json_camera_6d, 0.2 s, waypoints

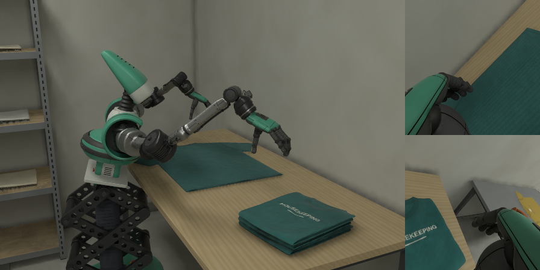R 222 50 1354, 12 95 27, 91 0 -41, 95, tips 15 -8 124, 21 101 125, 4 103 125, -12 103 122, -28 101 104. L -6 -95 2136, 2 97 26, -98 6 -18, 95, tips 15 8 124, 21 -101 125, 4 -102 125, -12 -102 122, -28 -102 104. Base. Camera 707, -2 -97 -26
{"right": {"position": [0.222, 0.050, 1.354], "rotation": [0.393, -0.298, 0.870, 0.911, 0.002, -0.412], "gripper": 0.095, "thumb": [0.015, -0.008, 0.124], "index": [0.021, 0.101, 0.125], "middle": [0.004, 0.103, 0.125], "ring": [-0.012, 0.103, 0.122], "little": [-0.028, 0.101, 0.104]}, "left": {"position": [-0.006, -0.095, 2.136], "rotation": [0.187, 0.251, -0.950, -0.982, 0.064, -0.176], "gripper": 0.095, "thumb": [0.015, 0.008, 0.124], "index": [0.021, -0.101, 0.125], "middle": [0.004, -0.102, 0.125], "ring": [-0.012, -0.102, 0.122], "little": [-0.028, -0.102, 0.104]}, "base": [0.000, 0.000, 0.000]}

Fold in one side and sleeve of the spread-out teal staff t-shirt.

{"right": {"position": [0.222, 0.043, 1.383], "rotation": [0.360, -0.293, 0.886, 0.926, -0.005, -0.378], "gripper": 0.074, "thumb": [0.015, 0.003, 0.124], "index": [0.021, 0.089, 0.126], "middle": [0.004, 0.090, 0.125], "ring": [-0.012, 0.090, 0.122], "little": [-0.028, 0.095, 0.106]}, "left": {"position": [0.007, -0.096, 2.148], "rotation": [0.178, 0.252, -0.951, -0.984, 0.062, -0.168], "gripper": 0.073, "thumb": [0.015, -0.004, 0.124], "index": [0.021, -0.089, 0.126], "middle": [0.004, -0.090, 0.125], "ring": [-0.012, -0.090, 0.122], "little": [-0.028, -0.095, 0.106]}, "base": [0.000, 0.000, 0.000]}
